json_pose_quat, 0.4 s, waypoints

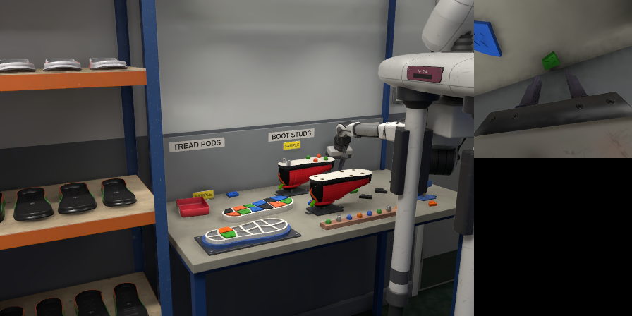R 1011 2 51, 39 4 -92, -11 99 -1, 48. Base. Camera -907 768 597, 96 -15 -23, -16 -99 -2
{"arm": {"position": [1.011, 0.002, 0.051], "rotation": [0.198, -0.056, 0.979, 0.009], "gripper": 0.048}, "base": [0.000, 0.000, 0.000]}

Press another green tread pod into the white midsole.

{"arm": {"position": [1.016, 0.002, 0.023], "rotation": [0.194, -0.048, 0.980, 0.006]}}
